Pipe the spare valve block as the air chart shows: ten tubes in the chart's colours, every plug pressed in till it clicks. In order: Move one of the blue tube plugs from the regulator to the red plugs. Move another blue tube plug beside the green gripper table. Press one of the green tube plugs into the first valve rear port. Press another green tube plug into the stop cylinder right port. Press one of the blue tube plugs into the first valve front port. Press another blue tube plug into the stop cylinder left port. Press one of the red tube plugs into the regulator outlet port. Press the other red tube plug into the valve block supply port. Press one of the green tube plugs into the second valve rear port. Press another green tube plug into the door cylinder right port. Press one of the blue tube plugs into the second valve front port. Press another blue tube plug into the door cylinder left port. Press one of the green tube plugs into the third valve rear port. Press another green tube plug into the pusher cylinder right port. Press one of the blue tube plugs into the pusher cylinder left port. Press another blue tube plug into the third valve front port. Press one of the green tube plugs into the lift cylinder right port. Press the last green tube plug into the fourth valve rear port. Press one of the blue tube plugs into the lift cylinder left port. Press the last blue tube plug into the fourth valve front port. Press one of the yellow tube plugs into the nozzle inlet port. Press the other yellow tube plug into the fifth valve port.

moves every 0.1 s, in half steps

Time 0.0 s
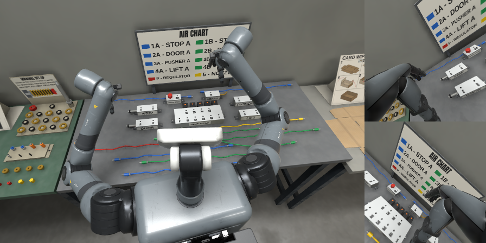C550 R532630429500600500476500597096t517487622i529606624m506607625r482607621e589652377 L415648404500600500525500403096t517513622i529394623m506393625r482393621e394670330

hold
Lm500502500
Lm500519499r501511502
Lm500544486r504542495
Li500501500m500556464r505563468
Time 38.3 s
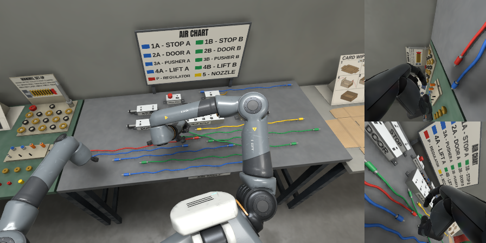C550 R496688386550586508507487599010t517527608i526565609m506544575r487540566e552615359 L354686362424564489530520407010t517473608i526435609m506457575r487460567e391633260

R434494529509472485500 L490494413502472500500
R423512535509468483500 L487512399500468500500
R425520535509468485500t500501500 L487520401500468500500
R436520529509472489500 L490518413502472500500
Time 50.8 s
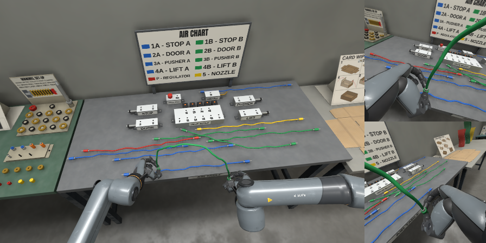C550 R539684327451573548580516558000t514535607i525557610m506545562r486544555e624619287 L469684340562573527554484418001t517467608i525443609m506454563r486457556e426647221

hold
hold
hold
R500500500500502500500
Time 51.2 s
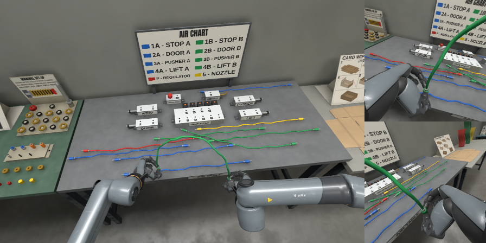C550 R540685327451573548580516557000t514535607i525557610m506545562r486543556e624619287 L469684340562573527554484418001t517467608i525443609m506454563r486457556e426647221

hold
B501500500
B508500501
B519500503
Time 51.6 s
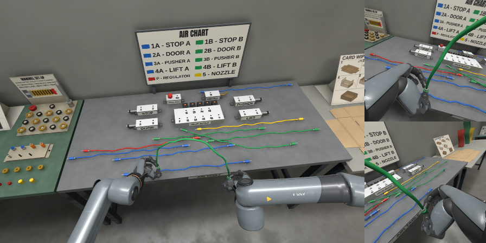C550 R539684328452573548581516557000t514535607i525557610m506545562r486543556e624619289 L468683340562573528555485418001t517467608i525443609m506454563r486457556e426647222

B532500504
B543500505
B552500506
B559500508
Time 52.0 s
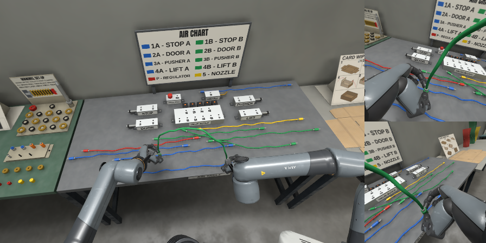C550 R540684345451573547580516558000t514535607i525557610m506545562r486543556e625619307 L469684356562573529556485419001t517467608i525443609m506454563r486457556e429647237

B563500509
B564500510
B562501510
B557501510
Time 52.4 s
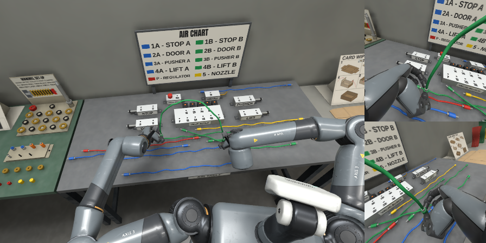C550 R540685376449573545578516561000t514535607i525557610m506545562r486543556e626619336 L468684384561573530559484421001t517467608i525443609m506454563r486457556e432647261

R500498496 B551500508
B541500504
B530500504
B518500504
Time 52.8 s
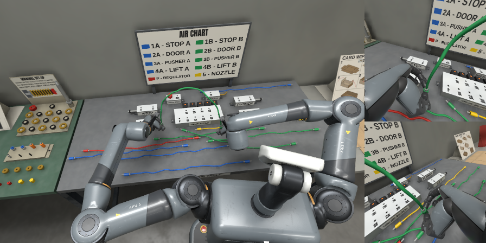C550 R540685392448573544577516562000t514535607i525557610m506545562r486543556e627619356 L468684399560573531560484421001t517467608i525443609m506454563r486457556e433647277

B508500505
Rt504511495m500500501 B510500516
B520501534
R498502506 L498502504 B531502551
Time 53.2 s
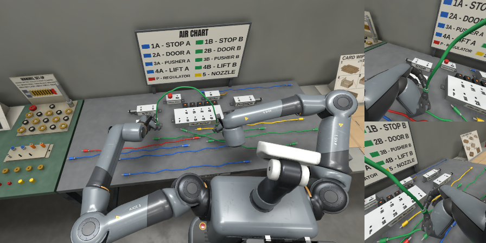C550 R532684396445573541572516568000t514535607i525557610m506545563r486543556e623619366 L460683398558573536565485426001t517467608i525443609m506454563r486457556e434647277

B535502557
R496502504 B534502553
L500498496 B528501542
B517501526
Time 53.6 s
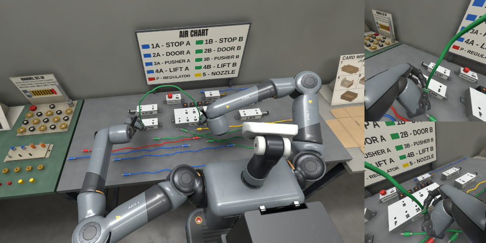C550 R515685406440573532561516577000t514535607i525557610m506545563r486543556e608619390 L443684398552573544575484436001t517467608i525443609m506454563r486457556e436647272

R504498496
L504496498
hold
hold
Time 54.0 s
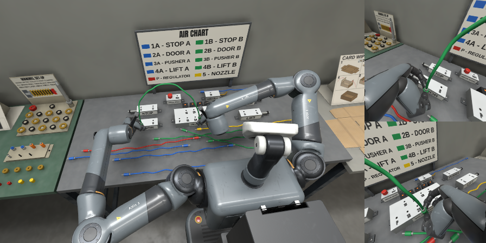C550 R515684406440573533561516577000t514535607i525557610m506545563r486543556e607619392 L443683398552573544576485436001t517467608i525443609m506454563r486457556e436647272

hold
R500500502
hold
hold
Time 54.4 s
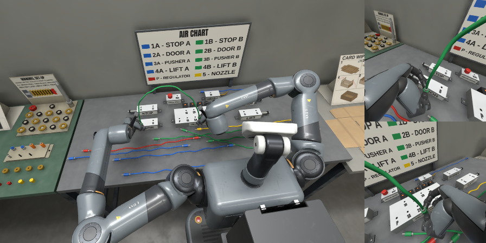C550 R515684406440573532561516578000t514535607i525557610m506545563r486543556e607619392 L443684398552573544576484436001t517467608i525443609m506454563r486457556e436647272

hold
Lt504490496i499512492m500500501
hold
hold
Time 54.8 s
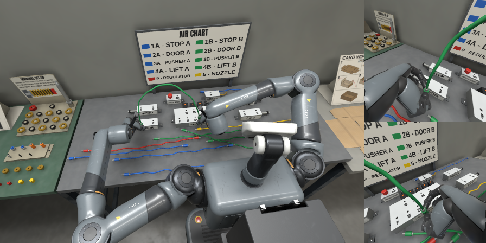C550 R515684406440573532561516578000t514535607i525557610m506545563r486543556e607619392 L443684398552573544576484437001t518467608i525443609m506454563r486457556e436647272

R500500504 L500500506
R497500510 L497500518
R496502524 L493502536
R495504536500498500500 L492502554
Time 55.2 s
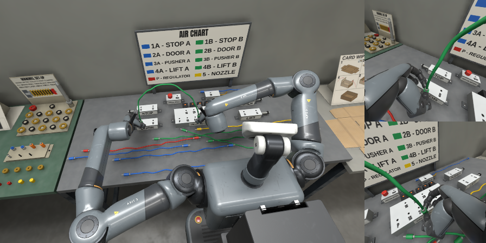C550 R514685408440573532561516578000t514535607i525557610m506545563r486543556e607620392 L442684402552573544576484437002t518467608i525443609m506454563r486457556e434645276

R494504550 L492504576
R496504560 L491504590
R495504564 L491504598t503487494i499513491
R493506564 L491504598t503485492i499515489
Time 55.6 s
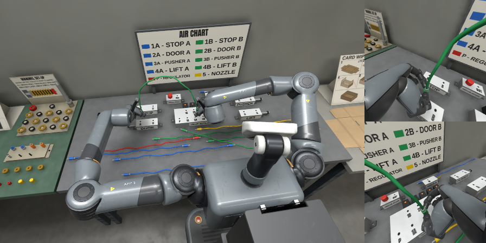C550 R512686422440573532560516578000t514535607i525557610m506545563r486543556e609623394 L440685423553573543575484436002t518467608i525443609m506454563r486457556e427639295

R490506561 L495506594t504482491i499517488
R484512557500500498500t504512494 L500510586t504480489i499519485
R476518548t503511495i499489493 L511516573t505478488i499520484
R467522538 L522522560t505477487i498521483
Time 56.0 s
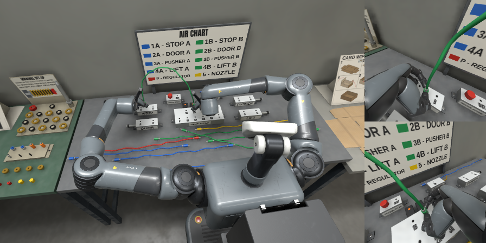C550 R508689434441574532561515578000t513535607i525557610m506545563r486543556e606627396 L441688440553573543575484436001t517467608i525443609m506454563r486457556e425636314

R464526529t504513494i499486491 L529526544e506490555
R462526521500500500500t505515492i499484489 L532526532500498502500e507490545
R469524516t506517491i499482487 L528520524
R475518510t506519489i498480485 L521520516t505479488i499520484
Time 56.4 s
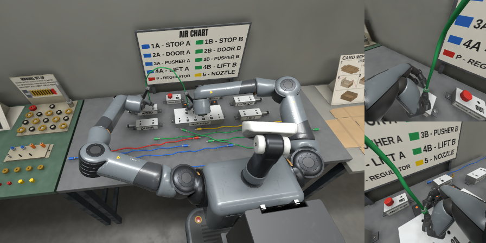C550 R501694439441574531561515578000t513536607i525557610m506545563r486543556e598631398 L447693447552574543576484437001t517467608i525443609m506454563r486457556e426635325

R486512505t506515492i499484489m500500499 L513510509t504483492i499517488m500500499r500500499
R492504503t505510495i499488492r500501499 L508506503t504488494i499513491m500500498
Ri499489493 L506502500500500502500t503490495i499511492m500500499
R498500500
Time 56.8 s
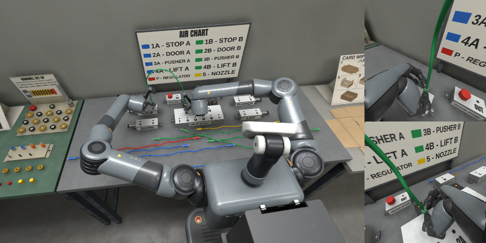C550 R499695439441574532561515578000t512536607i525557610m506545562r486544555e596632398 L449694448551574544576485437002t517467608i525443609m506454562r486457555e426635327

R500500500500500498500m500500501r500500501
hold
R500498498500500500500
hold
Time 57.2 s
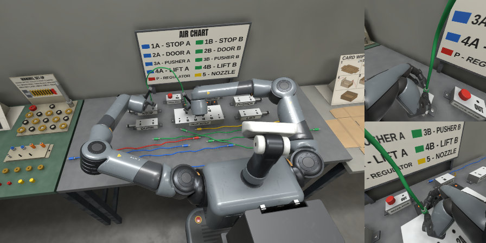C550 R499695439441574531561515578000t513536607i525557610m506545563r486543556e595632398 L449694448551574543576485437002t517467608i525443609m506454562r486457555e426635327

hold
hold
R502500500 L502500502
hold
L502498500
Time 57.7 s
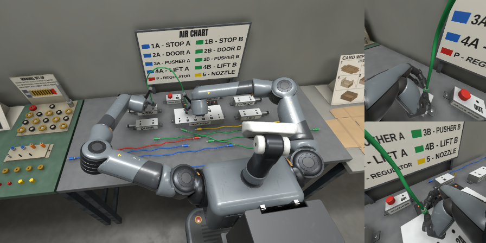C550 R499695439441574532561515578000t513536607i525557610m506545563r486543557e595632398 L449694448551574543576485437002t517467608i525443609m506454562r486457555e426635327

hold
hold
R500498500498500500500 L500500500
R494498498488500503500 L498504502504500504500
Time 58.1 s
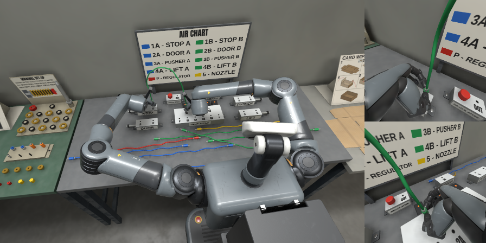C550 R499695439441575530561516578000t513536607i525557610m506545563r486543557e596632398 L449694448551574544576485437002t517467608i525443609m506454562r486457555e426635327

R488498495477500506500 L498508504505500508500
R490502495481498507500 L500506502504500506500
R496504498t506512494i499486491 L500500502502500502500
R500504500i499487491 L500498500
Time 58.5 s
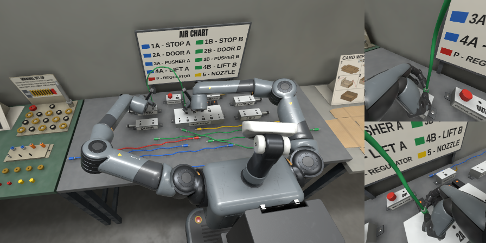C550 R497696438438575522559526576000t513536607i525557610m506545563r486543557e597635399 L449695449548575546576489436002t517467608i525443609m506454562r486457555e426635328

R500504500t505510495i499488492
R500506500
R502506500
R502506500 L500502500
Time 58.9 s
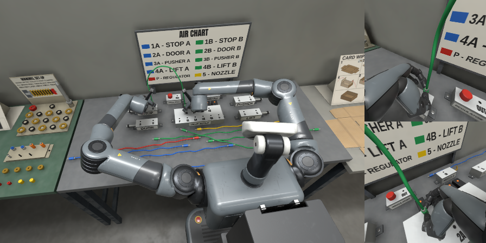C550 R497697438438575522559526576000t513535607i525557610m506545563r486543557e597635399 L449695449548575546576489436002t517467608i525443609m506454562r486457555e426635328

R500506500 L500504500
R500506498 L500504498
R502504498 L500506498
R508502497 L500506500
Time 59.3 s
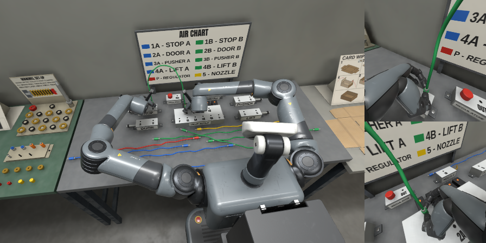C550 R497698438438575522559526576000t513535607i525557610m506545563r486543557e597636399 L449696449548575546576489436002t518467608i525444609m506454562r486457555e426635328

R512502495 L500508500
R510504497 L500510500
L500512500t503486494i499512492m500501501r500500501
R500502500 Lt503484493i499514491
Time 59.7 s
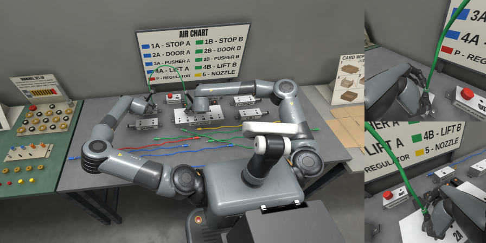C550 R499698437438575522559526576000t513535607i525557610m506545563r486543557e598635399 L449697449548575546576490436002t518468608i525444608m506455563r486457556e426635328

L500508500t504482491i499516489
Rt505513494i499487491 Lt504479489i499518487
Rt506515492i499484489 Lt504477488i498520485
Rt506517491i499482487 Lt504476487i498521484
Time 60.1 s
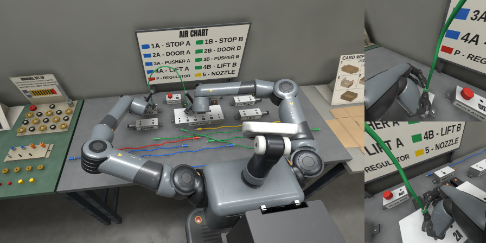C550 R499698437438575522559526576000t513535607i525557610m506545563r486543557e598635399 L449697449548574546576490436001t517467608i525444608m506455563r486457556e426635328

Rt506519490i498481486
Rt507521488i499479484
Rt507522487i498478483
hold
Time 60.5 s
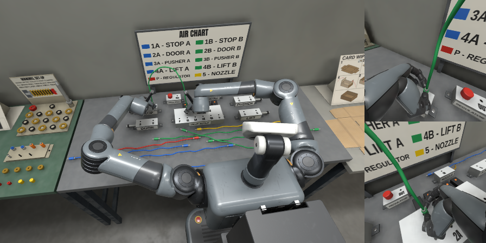C550 R499698437438575522559526576000t512535606i525557610m506545563r486543557e598635399 L449697449548574546576490436001t517467608i525444609m506455563r486457556e426635328

hold
hold
hold
hold
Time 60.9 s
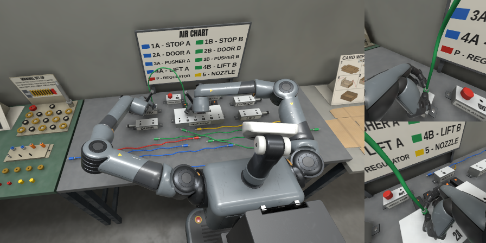C550 R499698437438575522559526576000t511536606i525556610m506545563r486543557e598635399 L449697448548574546576490436001t517467608i525444609m506455563r486457556e426635328

hold
hold
hold
hold
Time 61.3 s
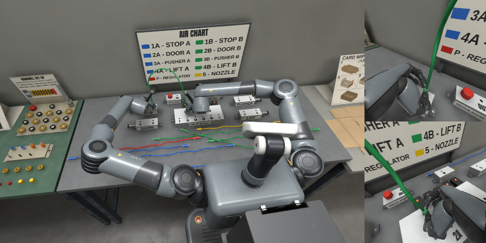C550 R499698437438575522559526576000t511536606i525556610m506545563r486543557e598635399 L449697448548574546576490436001t517467608i525444609m506455563r486457556e426635328

hold
hold
R500498502
R500492502
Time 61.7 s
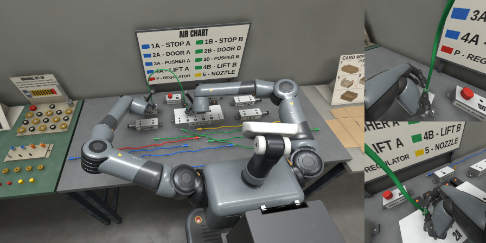C550 R499698437438575522559526576000t510537605i525555610m506545563r486543557e598635399 L449697449548574546576490436001t517467608i525444609m506455563r486457556e426635328

R498488502t510519489i498480484
R498490500t511515493i499484488m500500499r500500499
Rt510511496i499488492m500501498r500500498
R500500502t510509497i499490493m500500499r500500499
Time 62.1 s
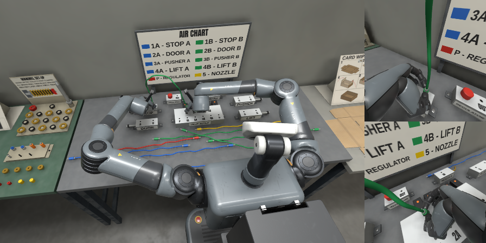C550 R499696437438575522559526576000t511536606i525555610m506546562r486543555e598635399 L449697449548575546576490436001t517467608i525444609m506455563r486457556e426635328

hold
Rm500499501r500500501
hold
hold
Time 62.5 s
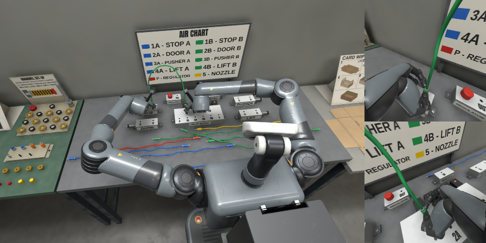C550 R499696437438575522559526576000t514535607i525557611m506545563r486543556e598635399 L449697449548575546576490436001t517467608i525444609m506455563r486457556e426635328

R498502502
hold
hold
hold
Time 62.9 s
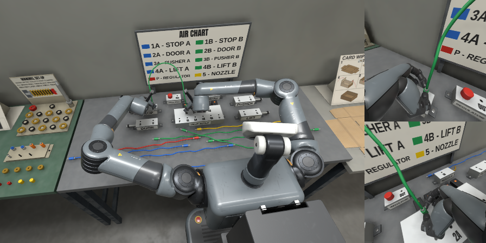C550 R499696437438575522559526576000t515535607i525557611m506545563r486543556e598635399 L449697449548575546576490436001t517467608i525444609m506455563r486457556e426635328

hold
R496500502504500498500
R492500503506500496500
R488498503508500497500
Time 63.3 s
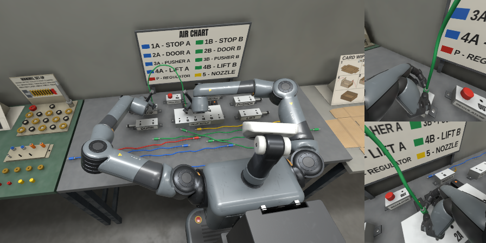C550 R498696438439575525560523577000t515535607i525556611m506545563r486543556e597634399 L449697449548575546576490436001t517467608i525444609m506455563r486457556e426635328

R488498503508500497500
R492500501
R498504502
R500506500
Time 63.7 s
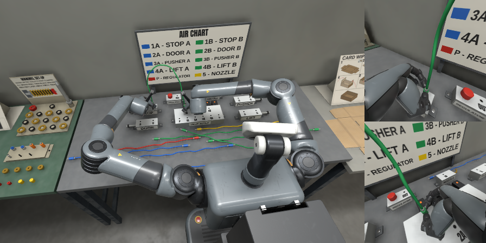C550 R497697438440575527560520577000t515535607i525556610m506545563r486543556e595634399 L449697449548575546576490436001t517467608i525444609m506455563r486457556e426635328

R500506500
R500506500t504511494
hold
R498504502
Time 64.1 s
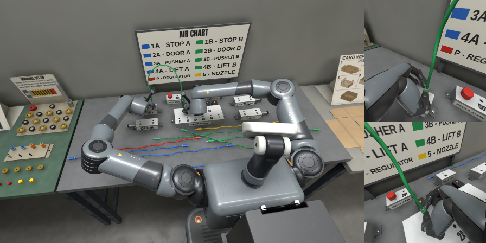C550 R497697438440575527560520578000t515535607i525556610m506545563r486543556e595634399 L449697449548575546576490436001t517467608i525444609m506455563r486457556e426635328

R498504502
R500506502
R500506500
hold
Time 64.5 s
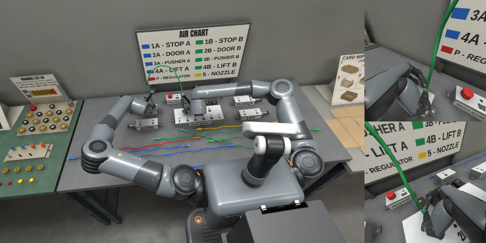C550 R497698438440575527560520578000t514535607i525556610m506545563r486543556e594635399 L449697449548575546576490436001t517467608i525444609m506455563r486457556e426635328

R498504500
hold
R500502502
Rt503511495i499489493
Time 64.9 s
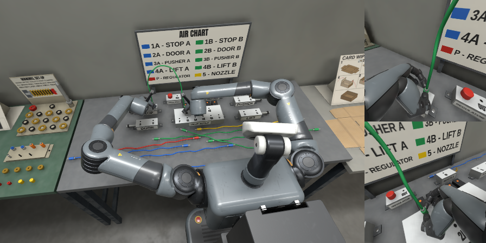C550 R497698438440575527560520578000t514534607i525556610m506545563r486543556e594635399 L449697449548575546576490436001t517467608i525444609m506455563r486457556e426635328

hold
hold
R500500502t504514493i499487491
Rt505516492i499485490
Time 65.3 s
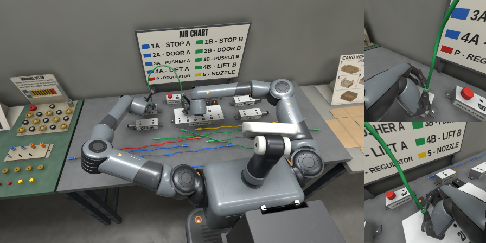C550 R497698438440575527560520577000t514535607i525556610m506545563r486543556e594635399 L449697449548575546576490436001t517467608i525444609m506455563r486457556e426635328

R500502500t505515492i499486490
R500504500t504511495i499489493
R504504498
R508504497t505513494i499487492
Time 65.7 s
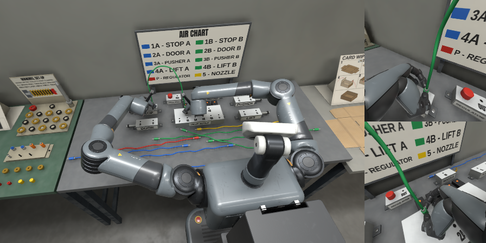C550 R497698438440575527560520578000t514535607i525556610m506545563r486543556e595635399 L449697449548574546576490436001t517467608i525444609m506455563r486457556e426635328

R508504497t505516492i499485490
R508506499t506518491i499483488
Rt506520489i499481486 L498510502
R504508500t506522487i498479484 L498512502
